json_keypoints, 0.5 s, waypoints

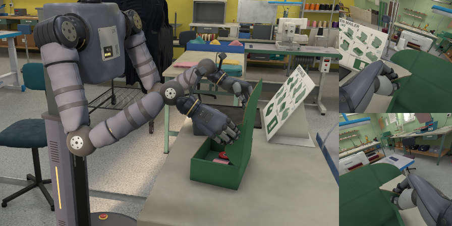R 623 -142 205, 51 58 -64, 75 -67 0, 0, tips 15 38 124, 21 50 126, 5 51 125, -13 51 121, -27 48 109. L 620 147 205, 52 -57 -64, -74 -68 0, 0, tips 15 -40 124, 21 -53 125, 3 -54 125, -13 -53 123, -27 -50 109. Base. Camera 769 -1063 591, -34 88 -34, 93 37 2
{"right": {"points": [561.7, -211.3, 280.8, 615.9, -135.5, 204.6, 630.9, -148.8, 204.6], "thumb": [14.8, 37.9, 123.9], "index": [20.8, 50.4, 125.6], "middle": [4.6, 51.3, 124.9], "ring": [-13.0, 51.4, 121.4], "little": [-27.0, 48.0, 108.9]}, "left": {"points": [557.6, 214.7, 281.7, 612.9, 139.8, 205.3, 627.7, 153.4, 205.3], "thumb": [15.0, -40.4, 123.6], "index": [20.8, -53.2, 125.2], "middle": [3.5, -53.6, 125.0], "ring": [-13.3, -52.8, 122.5], "little": [-27.1, -50.1, 108.7]}, "base": [0.0, 0.0, 0.000]}

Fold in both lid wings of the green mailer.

{"right": {"points": [532.2, -163.9, 277.9, 607.5, -107.3, 202.9, 617.8, -124.7, 202.9], "thumb": [16.5, 54.5, 117.2], "index": [19.8, 39.2, 120.9], "middle": [4.7, 47.0, 122.6], "ring": [-12.4, 50.0, 120.9], "little": [-26.7, 47.8, 108.8]}, "left": {"points": [529.9, 166.4, 278.8, 606.0, 111.5, 203.3, 615.8, 128.9, 203.2], "thumb": [16.0, -54.5, 118.6], "index": [19.8, -43.6, 121.1], "middle": [3.9, -49.3, 122.9], "ring": [-12.3, -47.5, 120.4], "little": [-27.0, -50.0, 108.6]}}
